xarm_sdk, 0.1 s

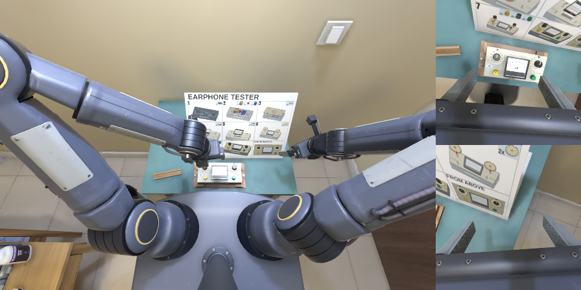R 358 -304 903, 38 17 -91, 42 -91 0, 110. L 283 38 971, 18 -11 -98, 9 -99 13, 100. Base. Head 0 63. Camera 35 0 1563, 45 0 -89, 0 -100 0
right.set_servo_cartesian([358.5, -304.1, 903.1, -180.0, -24.7, 24.6])
right.set_gripper_position(846)
left.set_servo_cartesian([283.2, 38.3, 970.8, 172.6, -9.7, 6.2])
left.set_gripper_position(770)
base.move(0.0, 0.0, 0.0)
head.move(0.0, 63.0)

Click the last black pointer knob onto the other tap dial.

right.set_servo_cartesian([358.6, -304.4, 903.0, -180.0, -24.7, 24.5])
left.set_servo_cartesian([282.7, 41.1, 972.9, 172.3, -9.2, 5.6])
left.set_gripper_position(849)
base.move(0.1, 0.0, 0.0)
